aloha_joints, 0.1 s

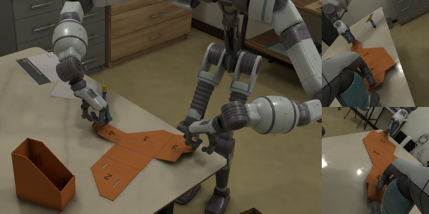R joints 92 60 -88 95 109 -55 -69, 648 -279 28, 1 -4 -100, -1 100 -4, 16, tips 24 32 134, 26 83 135, 9 54 93. L joints 51 46 -37 109 82 -74 -51, 579 158 34, -1 -4 -100, -2 100 -4, 11, tips 24 -35 132, 26 -79 134, 8 -54 93. Torso joints 452. Base. Camera 1993 700 1153, -76 -38 -53, -49 87 6
[0.895, 0.804, -0.645, 1.904, 1.434, -1.285, -0.892, 0.09, 0.024, -0.035, 0.132, 0.026, -0.079, 0.134, 0.008, -0.054, 0.093, 1.601, 1.052, -1.532, 1.666, 1.907, -0.961, -1.202, 0.14, 0.024, 0.032, 0.134, 0.026, 0.083, 0.135, 0.009, 0.054, 0.093, 0.452, 0.000, 0.000, 0.000]

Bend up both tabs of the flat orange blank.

[0.875, 0.789, -0.662, 1.892, 1.392, -1.257, -0.884, 0.10, 0.024, -0.035, 0.133, 0.026, -0.080, 0.135, 0.008, -0.055, 0.093, 1.604, 1.032, -1.569, 1.642, 1.867, -0.946, -1.192, 0.13, 0.024, 0.032, 0.134, 0.026, 0.083, 0.135, 0.009, 0.054, 0.093, 0.452, 0.000, 0.000, 0.000]
